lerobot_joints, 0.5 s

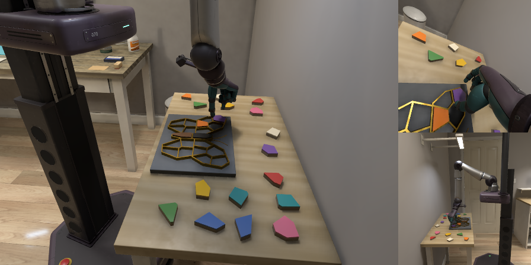R joints -20 64 -4 112 -67 -39 8, 396 210 57, 0 0 -100, 20 98 0, 36, tips 15 11 125, 15 82 126, 6 43 69, -10 40 61, -22 40 54. Torso joints 847. Base. Camera 614 -515 444, -31 78 -54, 93 38 2
{"j1.pos": -20.3, "j2.pos": 64.5, "j3.pos": -4.3, "j4.pos": 111.7, "j5.pos": -66.5, "j6.pos": -38.8, "j7.pos": 8.3, "grip.pos": 38, "thumb_x.pos": 15.4, "thumb_y.pos": 11.5, "thumb_z.pos": 124.6, "index_x.pos": 15.0, "index_y.pos": 81.6, "index_z.pos": 125.8, "middle_x.pos": 6.3, "middle_y.pos": 43.5, "middle_z.pos": 68.8, "ring_x.pos": -10.2, "ring_y.pos": 40.1, "ring_z.pos": 61.2, "little_x.pos": -22.0, "little_y.pos": 39.9, "little_z.pos": 54.5, "t1.pos": 847.4, "forward.pos": 0.0, "left.pos": 0.0, "turn_left.pos": 0.0}

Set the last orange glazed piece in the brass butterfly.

{"j1.pos": -34.8, "j2.pos": 61.6, "j3.pos": -0.1, "j4.pos": 119.5, "j5.pos": -49.9, "j6.pos": -37.8, "j7.pos": -1.5, "grip.pos": 37, "thumb_x.pos": 15.4, "thumb_y.pos": 11.9, "thumb_z.pos": 124.6, "index_x.pos": 15.1, "index_y.pos": 82.1, "index_z.pos": 125.9, "middle_x.pos": 6.3, "middle_y.pos": 43.4, "middle_z.pos": 74.5, "ring_x.pos": -10.0, "ring_y.pos": 40.0, "ring_z.pos": 65.2, "little_x.pos": -21.0, "little_y.pos": 38.9, "little_z.pos": 58.5, "t1.pos": 846.6, "forward.pos": 0.0, "left.pos": 0.0, "turn_left.pos": 0.0}
